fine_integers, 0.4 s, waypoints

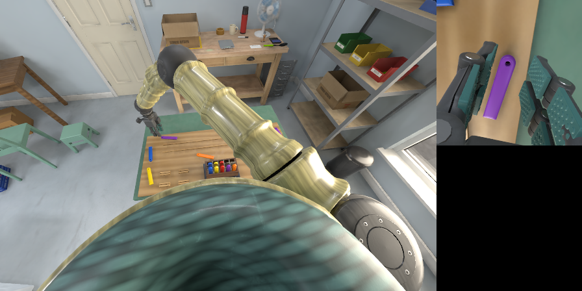R 825 214 83, -1 0 -100, 95 -32 0, 36. Base. Head -15 57. Camera 118 -18 855, 53 -14 -83, -26 -97 0
82520,21358,8320,-25503,-18344,102,3637,0,0,0,-2641,9871

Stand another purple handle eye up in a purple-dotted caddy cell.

82565,21403,2865,-25496,-18362,-101,3637,5,0,0,-2634,9868
